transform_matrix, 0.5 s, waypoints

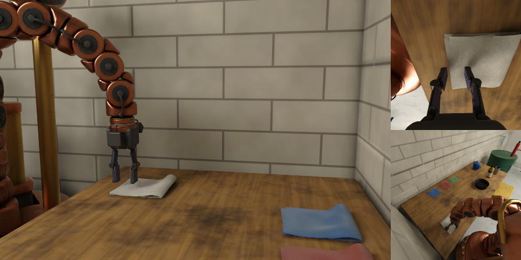R 216 322 30, 1 1 -100, 72 69 1, 38. Camera 1121 -24 297, -84 52 -15, 53 85 0
matrix: -0.694 0.720 0.008 0.216 0.720 0.694 0.011 0.322 0.002 0.014 -1.000 0.030; gripper: 0.038

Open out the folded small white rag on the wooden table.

matrix: -0.694 0.720 0.011 0.216 0.720 0.694 0.013 0.321 0.002 0.017 -1.000 0.018
